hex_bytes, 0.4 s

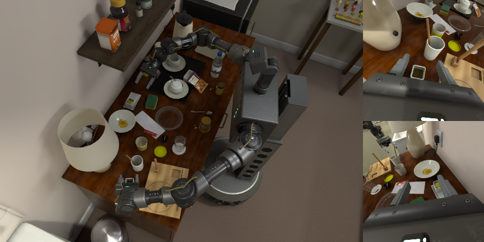R -165 1281 1018, -47 39 -79, -86 2 52, 70. L -197 1348 459, -7 56 82, 100 3 7, 70. Base. Camera 1458, 5 86 51, 100 -6 0

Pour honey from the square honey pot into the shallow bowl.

5CDA3698389F7D97A75D16C27B37F47777EA8255D1800800800
